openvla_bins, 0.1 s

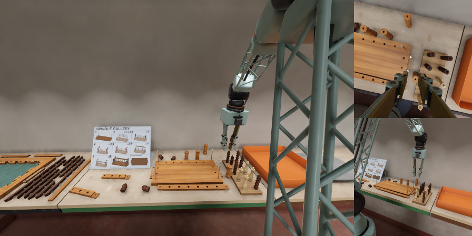R 317 178 739, -2 94 34, 99 -2 11, 32. Base. Head -21 20. Camera 1482, 0 -94 -34

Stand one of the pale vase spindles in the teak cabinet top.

146 135 127 128 130 130 46 128 128 128 128 128
